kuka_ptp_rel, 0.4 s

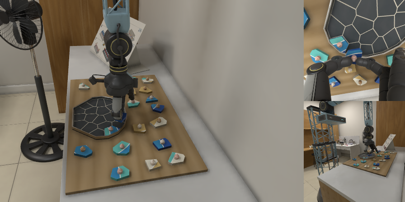R joints -10 68 0 109 13 1 -71, 600 87 71, 2 0 -100, 38 92 1, 8, tips 0 -18 158, 30 113 167, 0 14 160, -30 113 167. Torso joints 873. Base. Camera 441 -645 615, 30 78 -54, 94 -32 6

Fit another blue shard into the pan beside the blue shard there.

PTP_REL {A1 -0.27, A2 1.89, A3 0.29, A4 -0.68, A5 -0.06, A6 -1.25, A7 0.42}
GRIP(0.0)
